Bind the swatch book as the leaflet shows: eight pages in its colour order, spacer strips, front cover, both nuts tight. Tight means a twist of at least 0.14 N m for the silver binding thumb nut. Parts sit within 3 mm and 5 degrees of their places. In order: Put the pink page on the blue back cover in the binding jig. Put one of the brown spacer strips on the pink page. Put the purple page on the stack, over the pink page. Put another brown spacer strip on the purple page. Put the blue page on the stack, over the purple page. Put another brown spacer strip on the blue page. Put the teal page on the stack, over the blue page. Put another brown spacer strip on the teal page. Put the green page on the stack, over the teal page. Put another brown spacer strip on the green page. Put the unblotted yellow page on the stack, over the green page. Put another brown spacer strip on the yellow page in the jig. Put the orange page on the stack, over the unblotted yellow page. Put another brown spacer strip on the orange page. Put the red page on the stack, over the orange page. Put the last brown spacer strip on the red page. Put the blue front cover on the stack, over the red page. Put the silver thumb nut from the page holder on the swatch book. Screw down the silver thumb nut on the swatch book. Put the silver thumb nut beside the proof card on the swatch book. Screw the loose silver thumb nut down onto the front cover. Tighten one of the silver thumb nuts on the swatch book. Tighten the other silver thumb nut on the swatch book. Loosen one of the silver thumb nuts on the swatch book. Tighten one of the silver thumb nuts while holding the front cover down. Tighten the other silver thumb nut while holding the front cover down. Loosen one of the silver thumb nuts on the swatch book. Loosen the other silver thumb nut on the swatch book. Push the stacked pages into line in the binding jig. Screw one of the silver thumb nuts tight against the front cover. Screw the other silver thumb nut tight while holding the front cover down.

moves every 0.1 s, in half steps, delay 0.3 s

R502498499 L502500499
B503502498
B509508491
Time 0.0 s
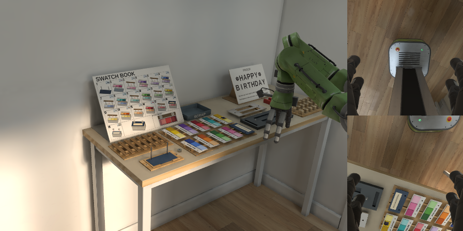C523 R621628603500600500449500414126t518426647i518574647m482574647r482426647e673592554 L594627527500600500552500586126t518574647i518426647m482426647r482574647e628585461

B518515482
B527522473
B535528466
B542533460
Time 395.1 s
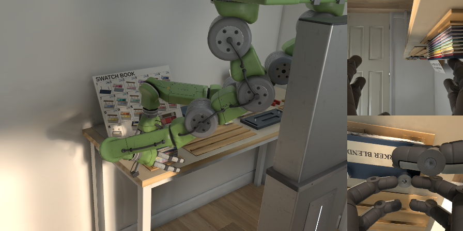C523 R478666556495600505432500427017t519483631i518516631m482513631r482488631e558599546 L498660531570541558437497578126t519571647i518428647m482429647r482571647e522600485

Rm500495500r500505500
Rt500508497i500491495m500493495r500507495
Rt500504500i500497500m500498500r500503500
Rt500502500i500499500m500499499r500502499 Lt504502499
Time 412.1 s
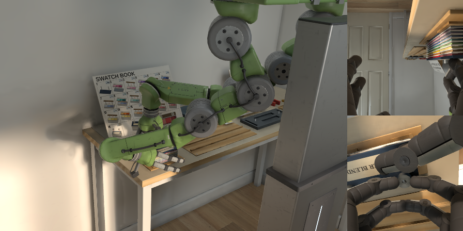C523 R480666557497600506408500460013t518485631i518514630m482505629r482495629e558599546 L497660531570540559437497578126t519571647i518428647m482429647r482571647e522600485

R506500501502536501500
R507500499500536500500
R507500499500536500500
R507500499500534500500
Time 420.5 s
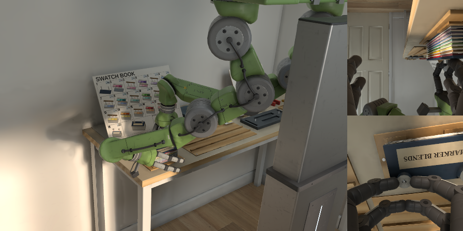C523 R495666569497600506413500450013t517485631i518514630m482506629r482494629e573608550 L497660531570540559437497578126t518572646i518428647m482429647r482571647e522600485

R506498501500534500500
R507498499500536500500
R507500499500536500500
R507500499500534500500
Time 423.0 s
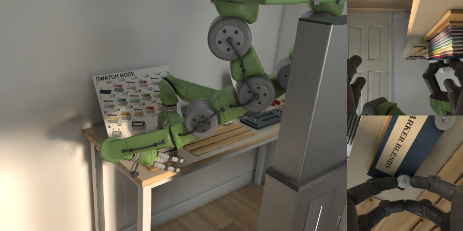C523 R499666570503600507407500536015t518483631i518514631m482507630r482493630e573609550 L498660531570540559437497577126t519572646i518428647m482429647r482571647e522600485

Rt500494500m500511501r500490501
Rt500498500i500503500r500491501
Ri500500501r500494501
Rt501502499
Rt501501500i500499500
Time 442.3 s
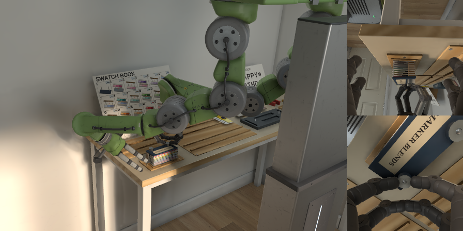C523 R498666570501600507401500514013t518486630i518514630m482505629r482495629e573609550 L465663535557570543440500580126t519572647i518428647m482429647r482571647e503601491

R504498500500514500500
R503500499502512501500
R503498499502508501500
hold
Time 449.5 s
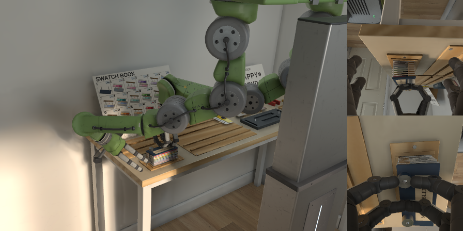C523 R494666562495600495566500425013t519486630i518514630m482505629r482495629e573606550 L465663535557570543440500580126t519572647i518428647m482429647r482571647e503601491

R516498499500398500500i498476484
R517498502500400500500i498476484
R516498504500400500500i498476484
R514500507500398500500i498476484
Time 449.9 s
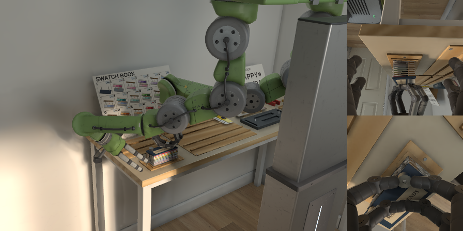C523 R497666560500600493600500491013t519486630i518514631m482505629r482495629e573605549 L465663535557570543440500580126t519572647i518428647m482429647r482571647e503601491

R513500509500398500500i498476484
R511498513500398500500i498476484
R509498514500402500500i498476484
R505500512500414500500i498476484
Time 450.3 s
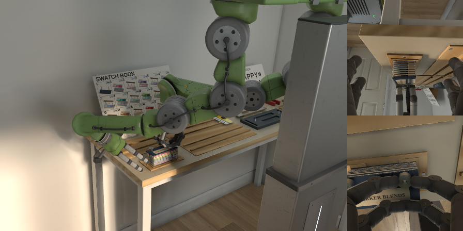C523 R501666561505600494579500562013t519486630i518515631m482505629r482495629e573603550 L465663535557570543440500580126t519572647i518428647m482429647r482571647e503601491

R504500509500428500500i498476484
R503500508500444500500i498476484
R502500505500460500500i498476484
R501500503500480500500i498476484
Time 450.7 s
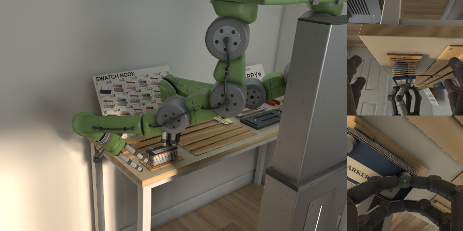C523 R502666564507600499519500598013t519486630i518515631m482505629r482495629e573601550 L465663535557570543440500580126t519572647i518428647m482429647r482571647e503601491

Ri498476484
Ri498476484
Ri498476484
Rt499511493i499481488m500484489r500516489
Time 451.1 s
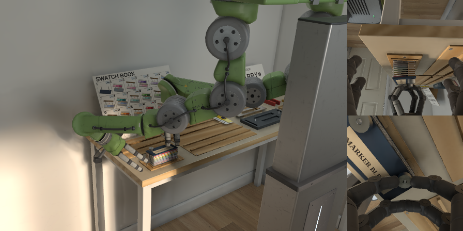C523 R502666566507600501488500599013t519486630i518514631m482505629r482495629e574600550 L465663535557570543440500580126t519572647i518428647m482429647r482571647e503601491

Rt500504498i500493497m500494497r500506497
Rt500499500i500500501m500500501r500500501
Rt500499500i500501500m500501500r500499500
Rt500498500i500502500m500501499r500498499
Rt500498500i500502500m500502499r500498499
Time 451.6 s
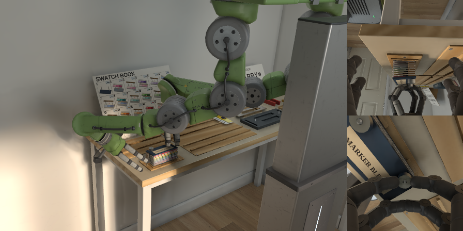C523 R502666566507600501488500599013t519486630i518514631m482505630r482495629e573600550 L465663535557570543440500580126t519572647i518428647m482429647r482571647e503601491

Rt500495500i500505500m500507500r500493500
R503498499t500494500i500507500m500512501r500489501
Rt500497500i500504500
Rt500501500i500500499
Rm500503500r500497500
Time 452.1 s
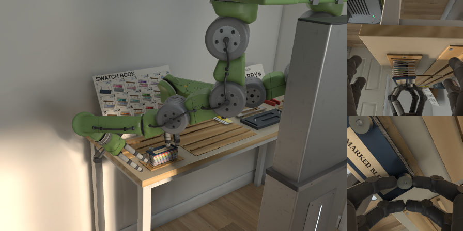C523 R502666566507600501488500599020t519482631i518518631m482508630r482491630e573600550 L465663535557570543440500580126t519572647i518428647m482429647r482571647e503601491

Rm500502500
Ri500499500
hold
hold
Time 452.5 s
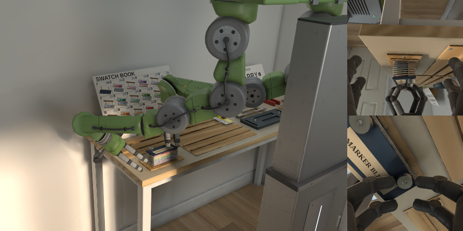C523 R502666566507600501488500599024t519480631i518520630m482519631r482481630e573600550 L465663535557570543440500580126t519572647i518428647m482429647r482571647e503601491

R502490496499514502500t500501500i500499500m500499500r500501500
R501484494499532502500
R502484492500550500500i500499500
R499488488500564500500
R495494484500582500500
R490498481500598500500
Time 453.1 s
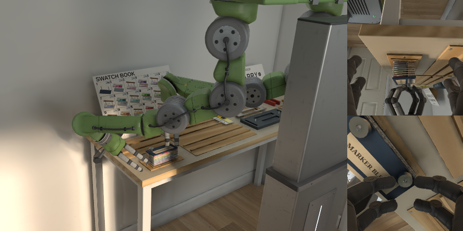C523 R502664565507600500500500600022t519481631i518519631m482519631r482481630e574600550 L465663535557570543440500580126t519572647i518428647m482429647r482571647e503601491

R485498481500604500500
R481498481500604500500
R475498483500606500500
R473498483500606500500
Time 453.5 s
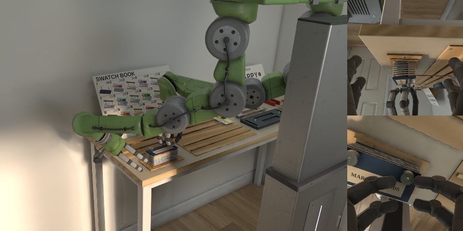C523 R500663562506600496557500582022t519481631i518519630m482519631r482482630e573601549 L465663535557570543440500580126t519572647i518428647m482429647r482571647e503601491

R470498484501604503500
R469498486501604503500
R470498489500606500500
R470498493500606500500
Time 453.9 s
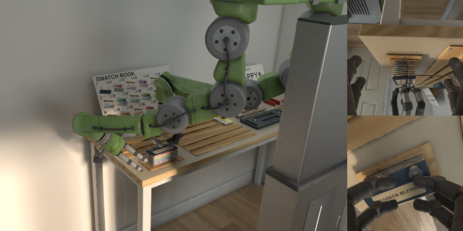C523 R495663558502600493598499517022t519481631i518519630m482519631r482482630e570602549 L465663535557570543440500580126t519572647i518428647m482429647r482571647e503601491

R471498496499606502500
R472498497501606503500
R476498499502604501500
R479498500500604500500
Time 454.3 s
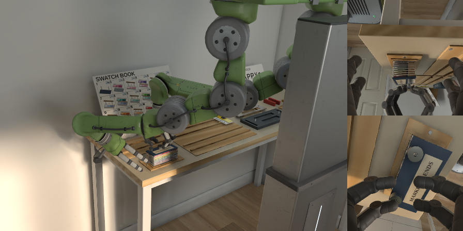C523 R487663556497600495581499442022t519481631i518519630m482519631r482482630e566602548 L465663535557570543440500580126t519572647i518428647m482429647r482571647e503601491

R486498502499606502500
R489498503499606502500
R494498503502606501500
R498498504502604501500
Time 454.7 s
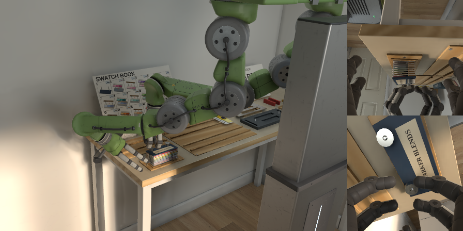C523 R481663556494600499516500401022t519481631i518519630m482519631r482482630e562601547 L465663535557570543440500580126t519572647i518428647m482429647r482571647e503601491

R504498505500604500500
R509498505499606502500
R513498505499606502500
R516500504500602500500
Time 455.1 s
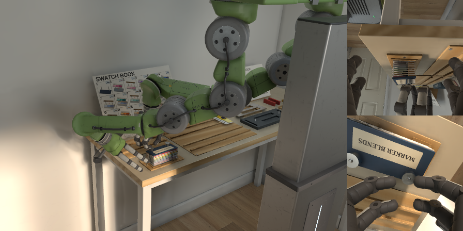C523 R479663556495600505441501419022t519481631i518519630m482519631r482482630e559600546 L465663535557570543440500580126t519572647i518428647m482429647r482571647e503601491

R514498503500590500500
R514498498500574500500
R512506499500558500500
R508512497500540500500
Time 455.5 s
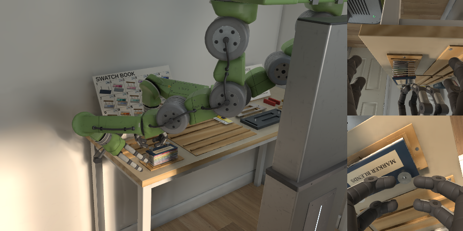C523 R481663558499600507401500485022t519481631i518519630m482519631r482482630e559600546 L465663535557570543440500580126t519572647i518428647m482429647r482571647e503601491

R505508498500520500500
hold
R504500500
hold
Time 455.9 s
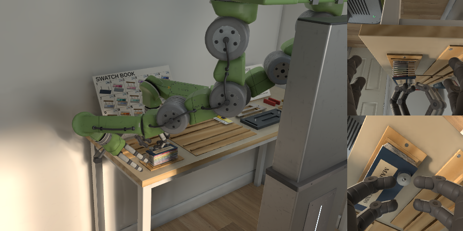C523 R483665557502600506405500530022t519481631i518519630m482519631r482482630e559600546 L465663535557570543440500580126t519572647i518428647m482429647r482571647e503601491

hold
hold
hold
R504496500
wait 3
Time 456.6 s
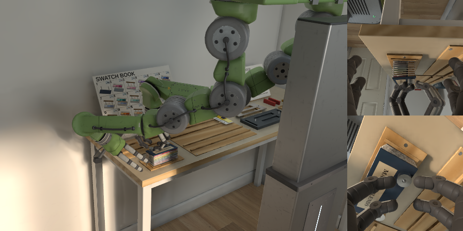C523 R483665557503600506405500532022t519481631i518519630m482519631r482482630e559600546 L465663535557570543440500580126t519572647i518428647m482429647r482571647e503601491

R503502499
hold
R503502499
R504502502
hold
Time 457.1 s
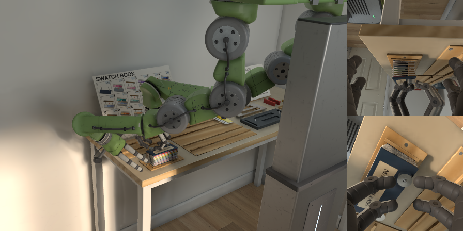C523 R484665557503600506405500532022t519481631i518519630m482519631r482482630e559600546 L465663535557570543440500580126t519572647i518428647m482429647r482571647e503601491

R503500499
hold
R503498499
hold
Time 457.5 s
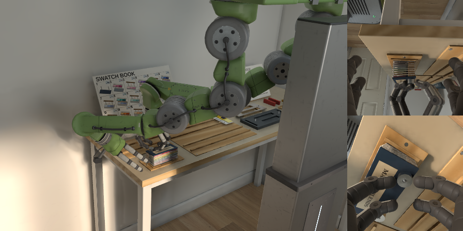C523 R484666558503600506405500532022t519481631i518519630m482519631r482482630e559601546 L465663535557570543440500580126t519572647i518428647m482429647r482571647e503601491

R503498499
Rt499502500i500497500m500497500r500502500
Rt499504500i500495500m500495500r500505500
Rt500504500m500495500
Rt500504500i500499500m500495500r500505500
R503498499t500498500i500501500m500495500r500505501
Rm500495499r500505500
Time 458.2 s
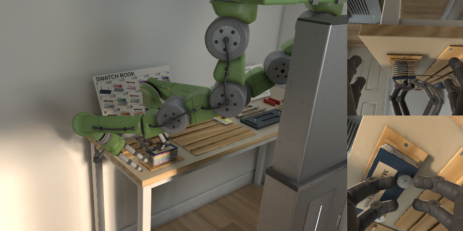C523 R484666558503600506405500532018t518483631i518517631m482517631r482483630e559600546 L465663535557570543440500580126t519572647i518428647m482429647r482571647e503601491

Rt500498499m500495500r500505500
Rm500495500r500505500
Rm500495500r500505500
Rt500504499i500495498m500497498r500504498
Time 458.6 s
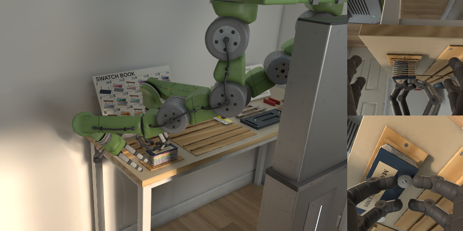C523 R484666557503600506405500532019t518483631i518517631m482511631r482489631e559600546 L465663535557570543440500580126t519572647i518428647m482429647r482571647e503601491

Rt500511496i500486493m500489492r500512492
Rt500506501i500498500m500497500r500503500
Rt500505497i500493496m500492496r500508496
Rt500510493i500484491m500484490r500515490
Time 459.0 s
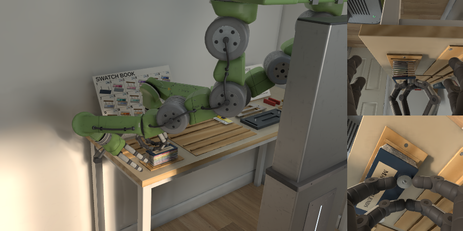C523 R483666557503600506405500532018t518483630i518517631m482507631r482493631e559600546 L465663535557570543440500580126t519572647i518428647m482429647r482571647e503601491

Rt500515489i500477484m500478482r500522482
Rt500514491i500477485m500479483
Rt500515491i500476485m500478484r500522484
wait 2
R500498500500490500500
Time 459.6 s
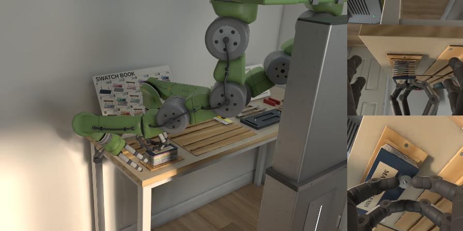C523 R484666557503600506405500532014t518486630i518516630m482505630r482495630e559600546 L465663535557570543440500580126t519572647i518428647m482429647r482571647e503601491

R498498499500476500500
R497498501502464501500
R496498500502456501500
R494498499500448500500
R493498496500438500500
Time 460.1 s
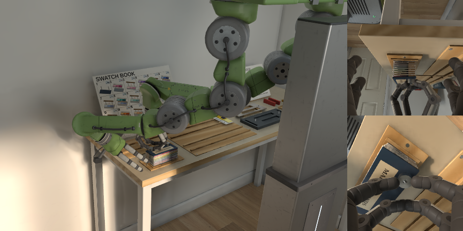C523 R483666558502600506403501524013t518486630i518515631m482505630r482495630e559600546 L465663535557570543440500580126t519572647i518428647m482429647r482571647e503601491

R491498495500430500500
R492498494500424500500
R491498491500418500500
R491498491500418500500
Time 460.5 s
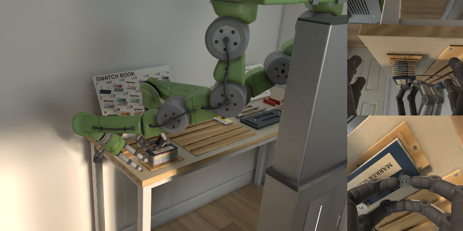C523 R481666558499600507401500485013t518486630i518515630m482505630r482495630e559600546 L465663535557570543440500580126t519572647i518428647m482429647r482571647e503601491

R496500491500430500500
R497498492500444500500
R498498490500432500500
R498500486500412500500
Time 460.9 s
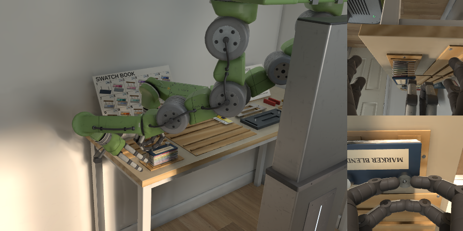C523 R479666556496600506427501432013t518486630i518515630m482505630r482495630e559599546 L465663535557570543440500580126t519572647i518428647m482429647r482571647e503601491

R499500484500404500500
R502498483498400499500
R506498485498400499500
R508498484500402500500
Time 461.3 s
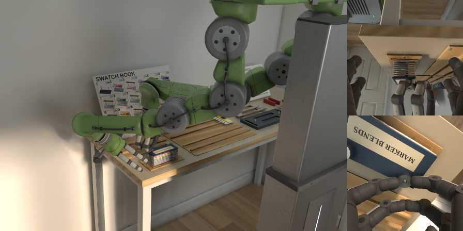C523 R477666554494600502472501404013t518486630i518515630m482505630r482495630e559599546 L465663535557570543440500580126t519572647i518428647m482429647r482571647e503601491

R512498486499402502500
R513498489499400502500
R515500490500400500500
R517498493500402500500
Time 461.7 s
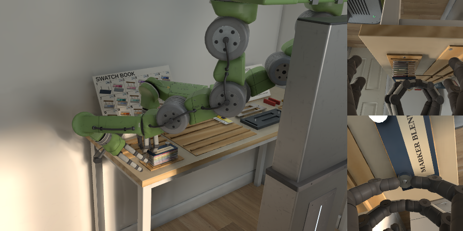C523 R478666551494600497545500411013t518486630i518515631m482505630r482495630e558598546 L465663535557570543440500580126t519572647i518428647m482429647r482571647e503601491

R518498496500402500500
R517500498500400500500
R518498500500400500500
R516498504500400500500
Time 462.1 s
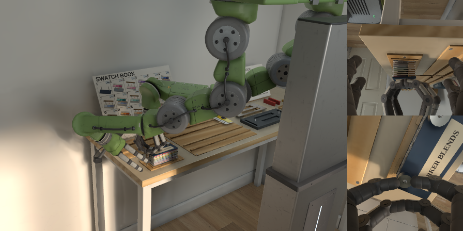C523 R480666548498600493594500465013t518486630i518515631m482505630r482495630e559598546 L465663535557570543440500580126t519572647i518428647m482429647r482571647e503601491

R515498506500400500500t501515490i499477485r500522483
R516498508500402500500i499477485
R512498511500402500500i499477485
R510498512500402500500i499477485
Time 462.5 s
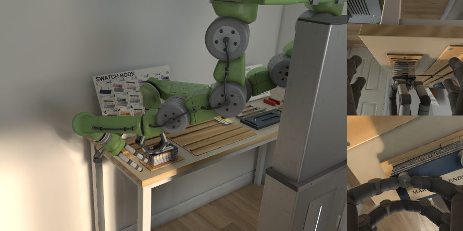C523 R484666549503600494592500538013t518486630i518515631m482505630r482495630e559597546 L465663535557570543440500580126t519572647i518428647m482429647r482571647e503601491

R507498513500414500500i499477485
R506498510500430500500i499477485
R503500508500446500500i499477485
R502500505500462500500i499477485
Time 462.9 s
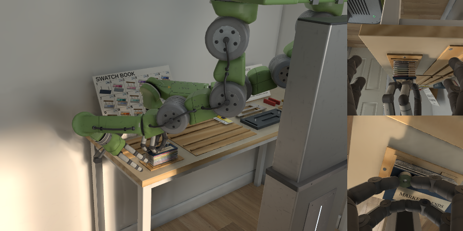C523 R486666551507600497542500591013t519486630i518515631m482505630r482495630e559595546 L465663535557570543440500580126t519572647i518428647m482429647r482571647e503601491

R502498501500480500500i499477485
hold
hold
R503498499
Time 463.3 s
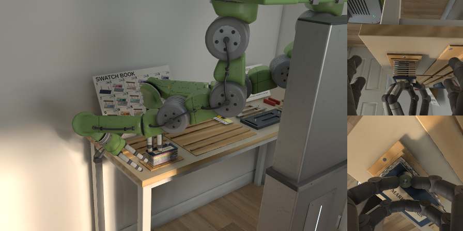C523 R487666553507600500501500600013t519486630i518515631m482505630r482495630e559594546 L465663535557570543440500580126t519572647i518428647m482429647r482571647e503601491

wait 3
Rt500513492i499480487m500481486r500520486
Rt500506497i500491496m500491495r500509495
Rt500499500i500500501m500501500r500499500
Ri500501500m500502500r500498500
Rt500498500i500501500m500503500r500497500
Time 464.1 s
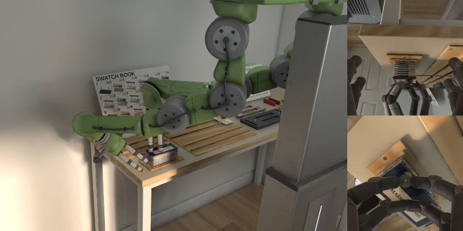C523 R487666553508600500499500600013t519486630i518515631m482505630r482495630e559594546 L465663535557570543440500580126t519572647i518428647m482429647r482571647e503601491

Rt500498499i500502499m500503499r500497499
Rt500495500i500504499m500505500r500495500
Rt500493500i500508499m500512500r500488500
Rt500496501i500506500
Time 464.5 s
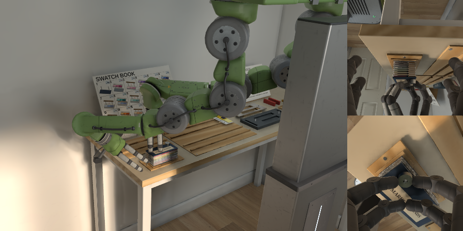C523 R487666553508600500499500600017t519484630i518517631m482508630r482492631e559594546 L465663535557570543440500580126t519572647i518428647m482429647r482571647e503601491

Rt500500501i500502500
Rt500502500i500497500
Rr500499500
hold
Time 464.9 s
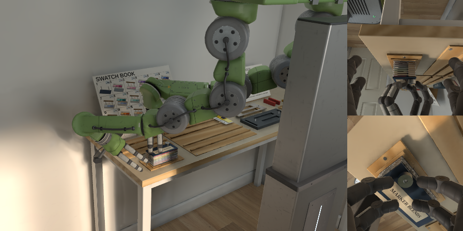C523 R487666553508600500499500600029t519478631i518524631m482518630r482482631e559594546 L465663535557570543440500580126t519572647i518428647m482429647r482571647e503601491

hold
R503486499
R503474499
R508464497501506503500
R517460498500514504500t500497500i500503500m500503500r500497500
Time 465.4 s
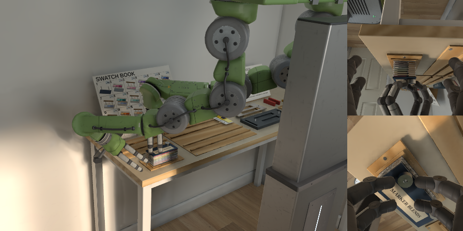C523 R487666553508600500499500600024t519480630i518520630m482520630r482480631e559594546 L465663535557570543440500580126t519572647i518428647m482429647r482571647e503601491

R524472497500522504500t500491501i500509500m500509500r500491500
R529490497500528504500t500487502i500514503m500514503r500486503
R530498495500532504500t500486508i500517511m500517511r500483511
R530500495500532504500t500485514i500512513m500512513r500488513
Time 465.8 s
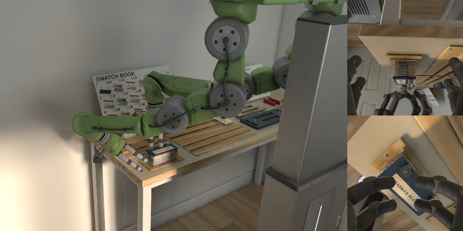C523 R488659553505600500504500600025t519480630i518520631m482520630r482480631e562594546 L465663535557570543440500580126t519572647i518428647m482429647r482571647e503601491

R530500495503532504500r500493510
R531498496503532504500i500505505m500505505r500495505
R532498494503530504500
R531498493502530505500t500498500
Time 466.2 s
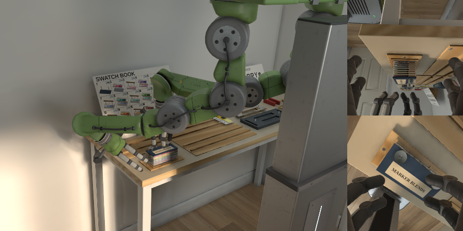C523 R494658552501600499526501597059t519463639i518538640m482538640r482462640e570599545 L465663535557570543440500580126t519572647i518428647m482429647r482571647e503601491

R531500493502530505500t500500499m500501501
R530500495504530505500
R530500495505532503500
R530498495503532504500
